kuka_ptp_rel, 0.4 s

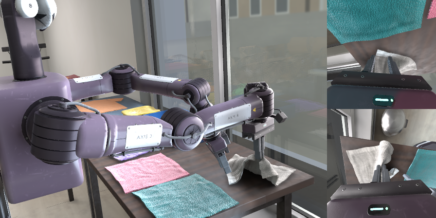R joints 75 -7 4 22 -51 -97 -47, 702 -105 106, 4 0 -100, -97 -23 -4, 4. L joints 94 3 -99 67 -72 -9 136, 607 -42 67, 33 -5 -94, 29 96 5, 37. Torso joints 652. Base. Camera -5 -877 544, 42 87 -25, 89 -45 -8

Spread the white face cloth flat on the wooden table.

R: GRIP(0.0)
L: PTP_REL {A1 -0.96, A2 -5.32, A3 0.04, A4 -6.74, A5 -2.23, A6 -1.22, A7 5.15}
